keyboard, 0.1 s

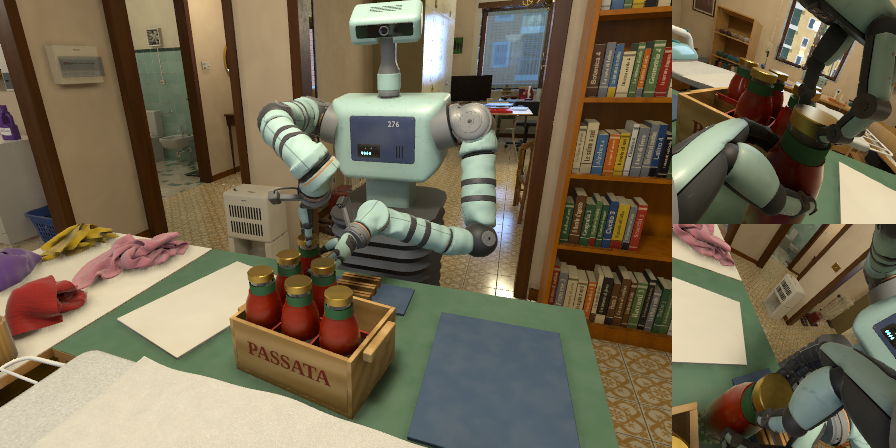R -69 341 818, -1 100 1, -13 -1 99, 37, tips 14 13 104, 20 63 105, 4 63 105. L -66 408 819, -90 42 -12, -13 0 99, 58, tips 13 -4 105, 17 -74 106, 3 -76 105. Base. Camera 534, -1 36 93, 100 3 0

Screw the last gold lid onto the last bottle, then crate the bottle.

R> f1 e12 x15 L> x14 thumb 0 1 1 middle 0 -1 0
